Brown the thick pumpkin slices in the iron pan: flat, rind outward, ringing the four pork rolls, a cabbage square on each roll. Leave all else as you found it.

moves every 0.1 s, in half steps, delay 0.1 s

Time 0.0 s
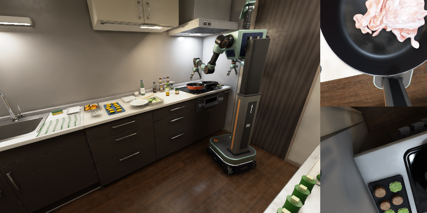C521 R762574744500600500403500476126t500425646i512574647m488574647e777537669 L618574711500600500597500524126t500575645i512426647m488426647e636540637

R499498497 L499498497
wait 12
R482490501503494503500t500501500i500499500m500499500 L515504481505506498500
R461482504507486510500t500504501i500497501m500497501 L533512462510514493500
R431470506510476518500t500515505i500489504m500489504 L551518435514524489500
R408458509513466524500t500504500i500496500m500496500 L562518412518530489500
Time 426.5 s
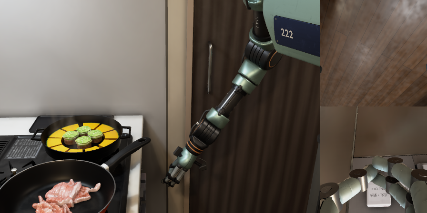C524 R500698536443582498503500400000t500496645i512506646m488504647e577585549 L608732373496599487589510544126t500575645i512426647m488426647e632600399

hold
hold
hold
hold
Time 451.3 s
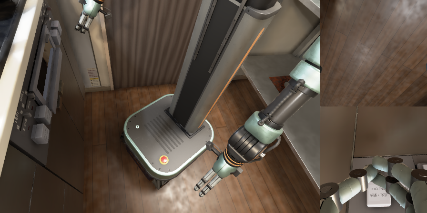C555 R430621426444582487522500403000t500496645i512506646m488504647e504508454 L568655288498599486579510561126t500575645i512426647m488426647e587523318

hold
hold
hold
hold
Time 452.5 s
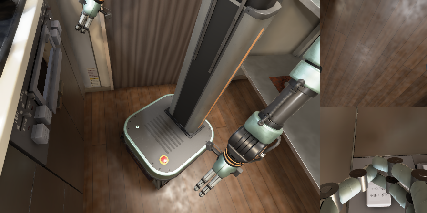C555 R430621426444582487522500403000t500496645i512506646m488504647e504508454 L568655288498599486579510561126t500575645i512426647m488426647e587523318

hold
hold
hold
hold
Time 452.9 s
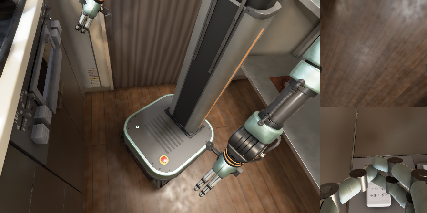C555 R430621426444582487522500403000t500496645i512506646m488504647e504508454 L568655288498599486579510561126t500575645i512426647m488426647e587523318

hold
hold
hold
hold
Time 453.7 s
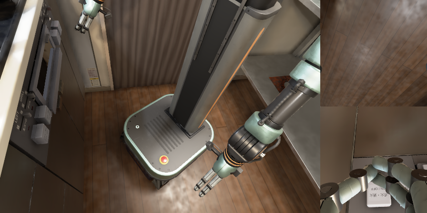C555 R430621426444582487522500403000t500496645i512506646m488504647e504508454 L568655288498599486579510561126t500575645i512426647m488426647e587523318

hold
hold
hold
hold
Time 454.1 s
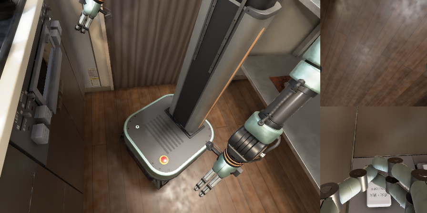C555 R430621426444582487522500403000t500496645i512506646m488504647e504508454 L568655288498599486579510561126t500575645i512426647m488426647e587523318

hold
hold
hold
hold
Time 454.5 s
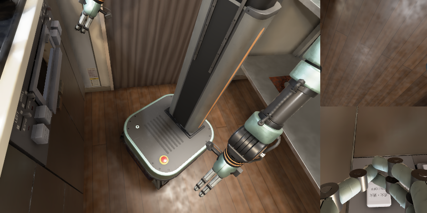C555 R430621426444582487522500403000t500496645i512506646m488504647e504508454 L568655288498599486579510561126t500575645i512426647m488426647e587523318

hold
hold
hold
hold
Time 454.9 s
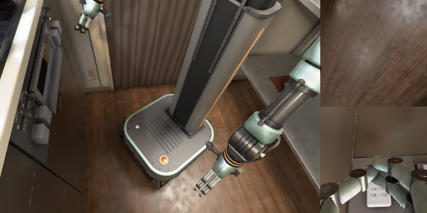C555 R430621426444582487522500403000t500496645i512506646m488504647e504508454 L568655288498599486579510561126t500575645i512426647m488426647e587523318

hold
hold
hold
hold
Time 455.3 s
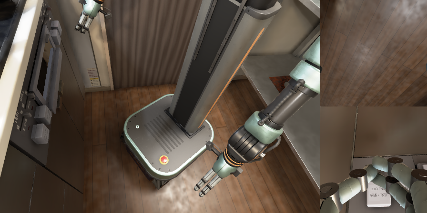C555 R430621426444582487522500403000t500496645i512506646m488504647e504508454 L568655288498599486579510561126t500575645i512426647m488426647e587523318

hold
hold
hold
hold
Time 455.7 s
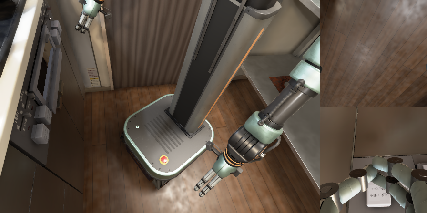C555 R430621426444582487522500403000t500496645i512506646m488504647e504508454 L568655288498599486579510561126t500575645i512426647m488426647e587523318

hold
hold
hold
hold
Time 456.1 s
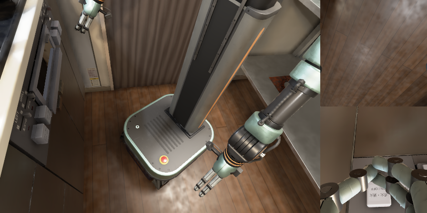C555 R430621426444582487522500403000t500496645i512506646m488504647e504508454 L568655288498599486579510561126t500575645i512426647m488426647e587523318

hold
hold
hold
hold
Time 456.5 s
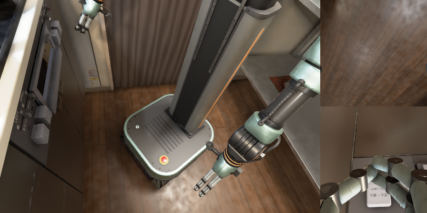C555 R430621426444582487522500403000t500496645i512506646m488504647e504508454 L568655288498599486579510561126t500575645i512426647m488426647e587523318

hold
hold
hold
hold
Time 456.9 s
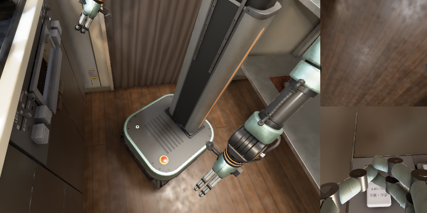C555 R430621426444582487522500403000t500496645i512506646m488504647e504508454 L568655288498599486579510561126t500575645i512426647m488426647e587523318

hold
hold
hold
hold
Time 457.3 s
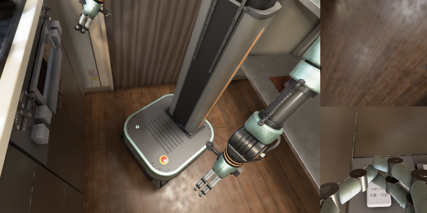C555 R430621426444582487522500403000t500496645i512506646m488504647e504508454 L568655288498599486579510561126t500575645i512426647m488426647e587523318

hold
hold
hold
hold
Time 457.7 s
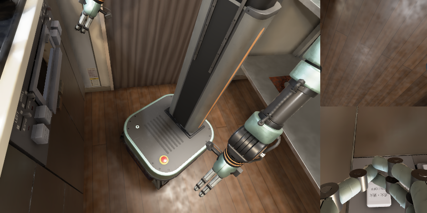C555 R430621426444582487522500403000t500496645i512506646m488504647e504508454 L568655288498599486579510561126t500575645i512426647m488426647e587523318

hold
hold
hold
hold
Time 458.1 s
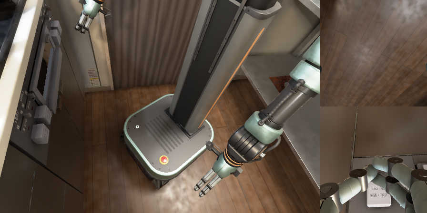C555 R430621426444582487522500403000t500496645i512506646m488504647e504508454 L568655288498599486579510561126t500575645i512426647m488426647e587523318

hold
hold
hold
hold
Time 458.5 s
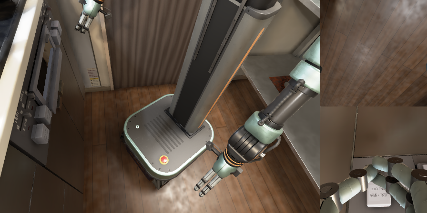C555 R430621426444582487522500403000t500496645i512506646m488504647e504508454 L568655288498599486579510561126t500575645i512426647m488426647e587523318

hold
hold
hold
hold
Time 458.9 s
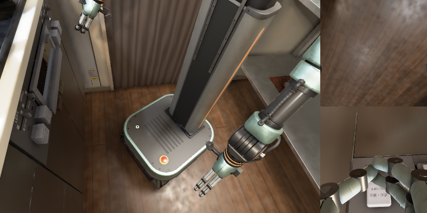C555 R430621426444582487522500403000t500496645i512506646m488504647e504508454 L568655288498599486579510561126t500575645i512426647m488426647e587523318

hold
hold
hold
hold
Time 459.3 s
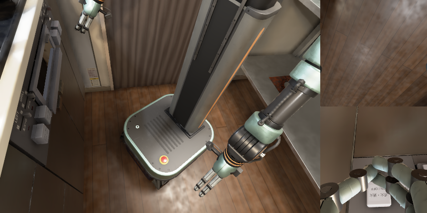C555 R430621426444582487522500403000t500496645i512506646m488504647e504508454 L568655288498599486579510561126t500575645i512426647m488426647e587523318

hold
hold
hold
hold
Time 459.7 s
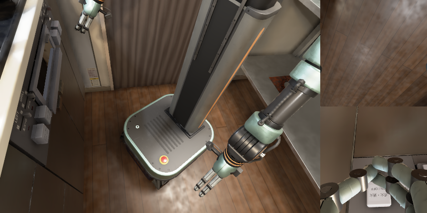C555 R430621426444582487522500403000t500496645i512506646m488504647e504508454 L568655288498599486579510561126t500575645i512426647m488426647e587523318

hold
hold
hold
hold
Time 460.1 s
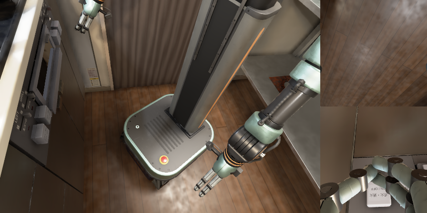C555 R430621426444582487522500403000t500496645i512506646m488504647e504508454 L568655288498599486579510561126t500575645i512426647m488426647e587523318

hold
hold
hold
hold
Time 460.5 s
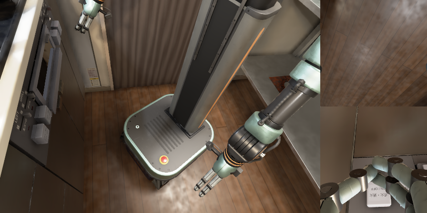C555 R430621426444582487522500403000t500496645i512506646m488504647e504508454 L568655288498599486579510561126t500575645i512426647m488426647e587523318

hold
hold
hold
hold
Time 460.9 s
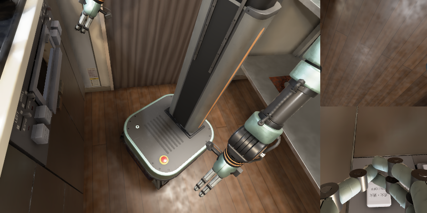C555 R430621426444582487522500403000t500496645i512506646m488504647e504508454 L568655288498599486579510561126t500575645i512426647m488426647e587523318

hold
hold
hold
hold
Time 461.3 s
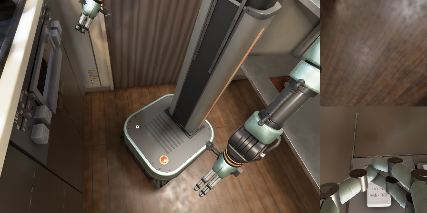C555 R430621426444582487522500403000t500496645i512506646m488504647e504508454 L568655288498599486579510561126t500575645i512426647m488426647e587523318

hold
hold
hold
hold
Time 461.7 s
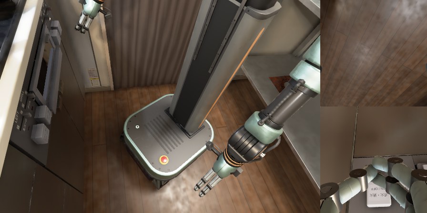C555 R430621426444582487522500403000t500496645i512506646m488504647e504508454 L568655288498599486579510561126t500575645i512426647m488426647e587523318

hold
hold
hold
hold
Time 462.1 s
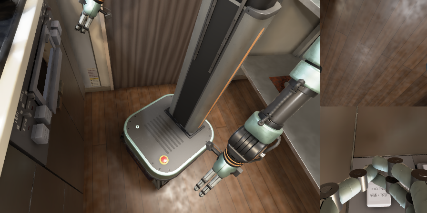C555 R430621426444582487522500403000t500496645i512506646m488504647e504508454 L568655288498599486579510561126t500575645i512426647m488426647e587523318

hold
hold
hold
hold
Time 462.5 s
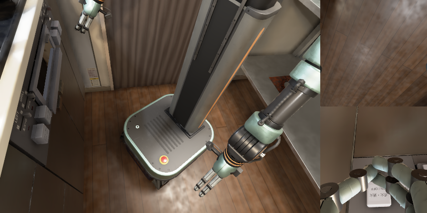C555 R430621426444582487522500403000t500496645i512506646m488504647e504508454 L568655288498599486579510561126t500575645i512426647m488426647e587523318

hold
hold
hold
hold
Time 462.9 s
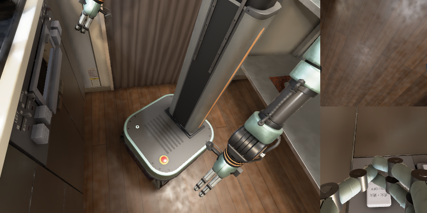C555 R430621426444582487522500403000t500496645i512506646m488504647e504508454 L568655288498599486579510561126t500575645i512426647m488426647e587523318

hold
hold
hold
hold
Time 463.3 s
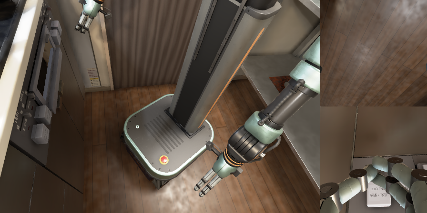C555 R430621426444582487522500403000t500496645i512506646m488504647e504508454 L568655288498599486579510561126t500575645i512426647m488426647e587523318

hold
hold
hold
hold
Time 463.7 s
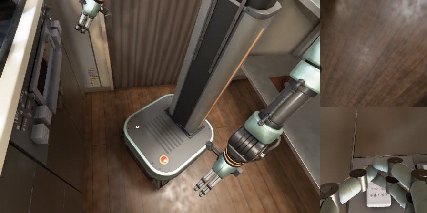C555 R430621426444582487522500403000t500496645i512506646m488504647e504508454 L568655288498599486579510561126t500575645i512426647m488426647e587523318

hold
hold
hold
hold
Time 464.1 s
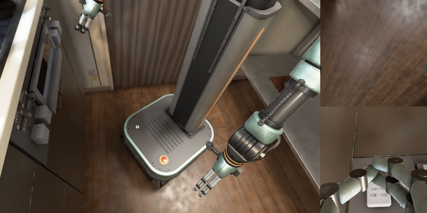C555 R430621426444582487522500403000t500496645i512506646m488504647e504508454 L568655288498599486579510561126t500575645i512426647m488426647e587523318

hold
hold
hold
hold
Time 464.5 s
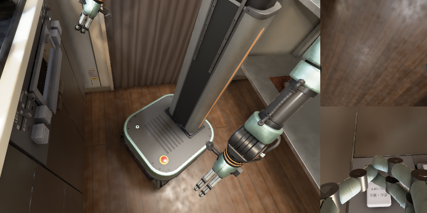C555 R430621426444582487522500403000t500496645i512506646m488504647e504508454 L568655288498599486579510561126t500575645i512426647m488426647e587523318

hold
hold
hold
hold
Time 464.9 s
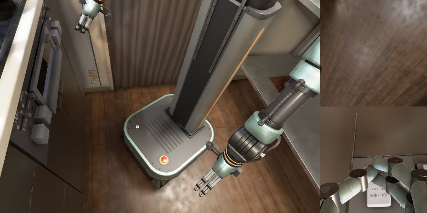C555 R430621426444582487522500403000t500496645i512506646m488504647e504508454 L568655288498599486579510561126t500575645i512426647m488426647e587523318

hold
hold
hold
hold
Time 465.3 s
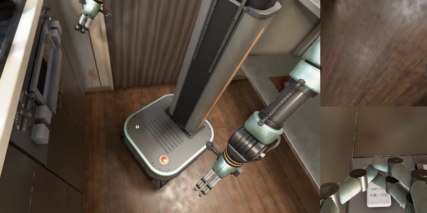C555 R430621426444582487522500403000t500496645i512506646m488504647e504508454 L568655288498599486579510561126t500575645i512426647m488426647e587523318

hold
hold
hold
hold
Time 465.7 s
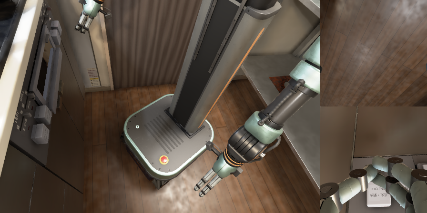C555 R430621426444582487522500403000t500496645i512506646m488504647e504508454 L568655288498599486579510561126t500575645i512426647m488426647e587523318

hold
hold
hold
hold
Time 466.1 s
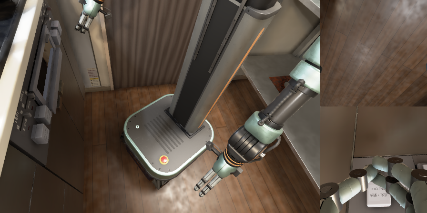C555 R430621426444582487522500403000t500496645i512506646m488504647e504508454 L568655288498599486579510561126t500575645i512426647m488426647e587523318

hold
hold
hold
hold
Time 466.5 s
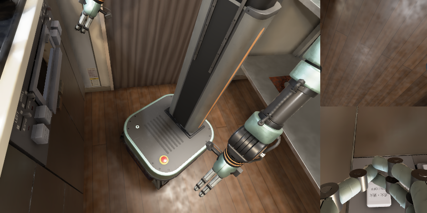C555 R430621426444582487522500403000t500496645i512506646m488504647e504508454 L568655288498599486579510561126t500575645i512426647m488426647e587523318

hold
hold
hold
hold
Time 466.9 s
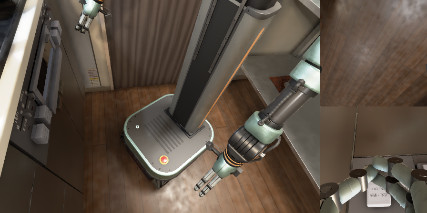C555 R430621426444582487522500403000t500496645i512506646m488504647e504508454 L568655288498599486579510561126t500575645i512426647m488426647e587523318

hold
hold
hold
hold
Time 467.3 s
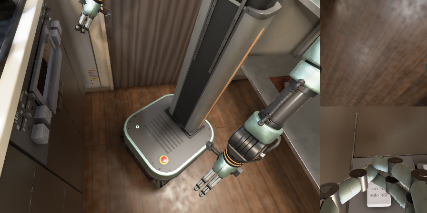C555 R430621426444582487522500403000t500496645i512506646m488504647e504508454 L568655288498599486579510561126t500575645i512426647m488426647e587523318

hold
hold
hold
hold
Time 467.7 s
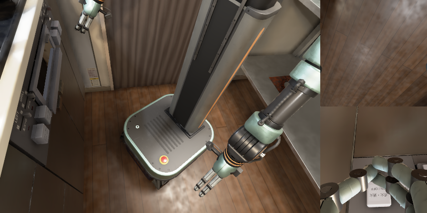C555 R430621426444582487522500403000t500496645i512506646m488504647e504508454 L568655288498599486579510561126t500575645i512426647m488426647e587523318

hold
hold
hold
hold
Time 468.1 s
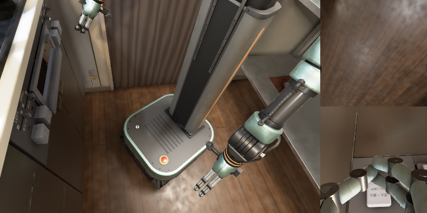C555 R430621426444582487522500403000t500496645i512506646m488504647e504508454 L568655288498599486579510561126t500575645i512426647m488426647e587523318

hold
hold
hold
hold
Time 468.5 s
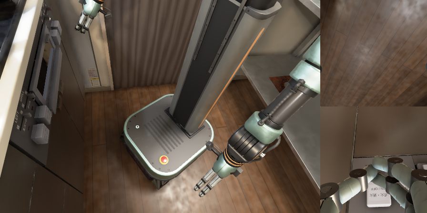C555 R430621426444582487522500403000t500496645i512506646m488504647e504508454 L568655288498599486579510561126t500575645i512426647m488426647e587523318

hold
hold
hold
hold
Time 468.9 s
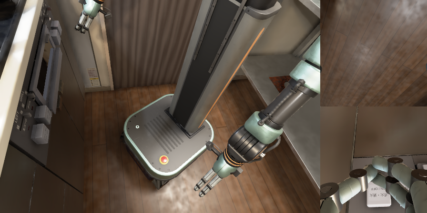C555 R430621426444582487522500403000t500496645i512506646m488504647e504508454 L568655288498599486579510561126t500575645i512426647m488426647e587523318

hold
hold
hold
hold
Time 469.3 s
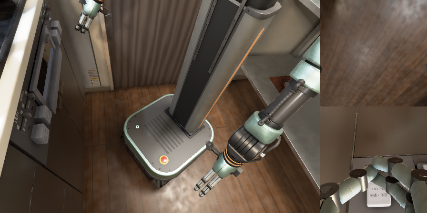C555 R430621426444582487522500403000t500496645i512506646m488504647e504508454 L568655288498599486579510561126t500575645i512426647m488426647e587523318

hold
hold
hold
hold
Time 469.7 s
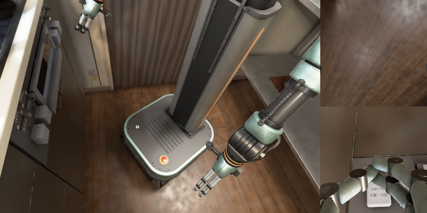C555 R430621426444582487522500403000t500496645i512506646m488504647e504508454 L568655288498599486579510561126t500575645i512426647m488426647e587523318

hold
hold
hold
hold
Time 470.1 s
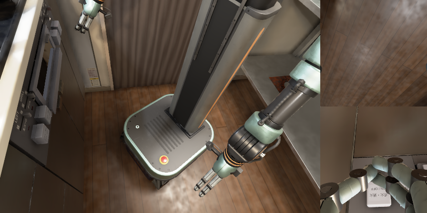C555 R430621426444582487522500403000t500496645i512506646m488504647e504508454 L568655288498599486579510561126t500575645i512426647m488426647e587523318

hold
hold
hold
hold
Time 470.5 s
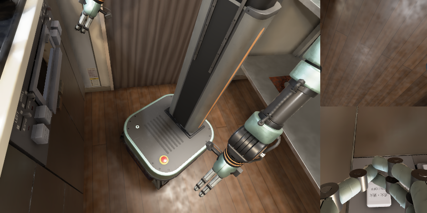C555 R430621426444582487522500403000t500496645i512506646m488504647e504508454 L568655288498599486579510561126t500575645i512426647m488426647e587523318

hold
hold
hold
hold
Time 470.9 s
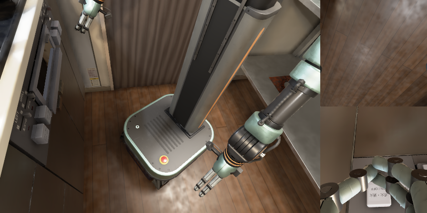C555 R430621426444582487522500403000t500496645i512506646m488504647e504508454 L568655288498599486579510561126t500575645i512426647m488426647e587523318

hold
hold
hold
hold
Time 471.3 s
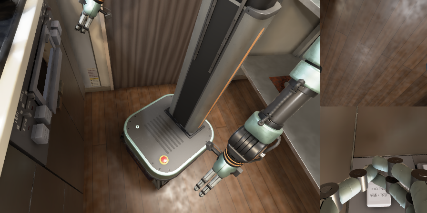C555 R430621426444582487522500403000t500496645i512506646m488504647e504508454 L568655288498599486579510561126t500575645i512426647m488426647e587523318

hold
hold
hold
hold
